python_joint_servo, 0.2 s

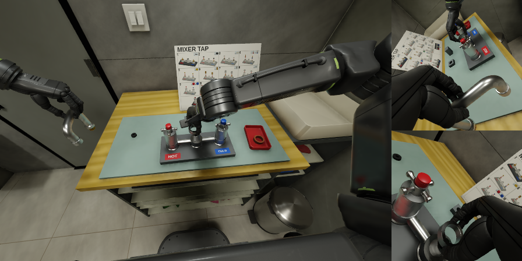R joints 119 34 -111 128 68 -64 85, 446 -35 109, 1 1 -100, 95 30 1, 34, tips 12 15 104, 21 62 106, 6 62 104, -8 35 47, -18 35 43. L joints 127 75 -109 98 130 -81 -48, 446 316 200, 0 0 -100, -28 96 0, 12, tips 13 -26 104, 20 -50 106, 6 -50 105, -8 -36 47, -18 -35 43. Torso joints 627. Base. Head -6 48. Camera 131 -7 445, 67 -7 -74, -10 -99 0
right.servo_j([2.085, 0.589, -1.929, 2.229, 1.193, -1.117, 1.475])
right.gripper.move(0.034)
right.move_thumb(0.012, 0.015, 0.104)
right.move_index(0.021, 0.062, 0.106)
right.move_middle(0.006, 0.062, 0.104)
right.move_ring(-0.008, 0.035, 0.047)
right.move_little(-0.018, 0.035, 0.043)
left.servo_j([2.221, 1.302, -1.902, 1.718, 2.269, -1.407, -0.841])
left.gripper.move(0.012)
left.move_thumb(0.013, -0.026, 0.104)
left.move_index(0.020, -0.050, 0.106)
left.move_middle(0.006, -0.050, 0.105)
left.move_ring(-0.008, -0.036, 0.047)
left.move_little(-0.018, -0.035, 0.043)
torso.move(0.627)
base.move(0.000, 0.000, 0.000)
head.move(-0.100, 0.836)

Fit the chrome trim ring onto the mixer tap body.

right.servo_j([2.085, 0.593, -1.942, 2.252, 1.186, -1.132, 1.504])
right.gripper.move(0.019)
right.move_thumb(0.013, 0.029, 0.101)
right.move_index(0.019, 0.050, 0.103)
right.move_middle(0.005, 0.058, 0.103)
left.servo_j([2.221, 1.301, -1.902, 1.718, 2.268, -1.408, -0.841])
left.gripper.move(0.000)
left.move_thumb(0.016, -0.052, 0.093)
left.move_index(0.017, -0.034, 0.099)
left.move_middle(0.004, -0.040, 0.100)
left.move_ring(-0.009, -0.035, 0.047)
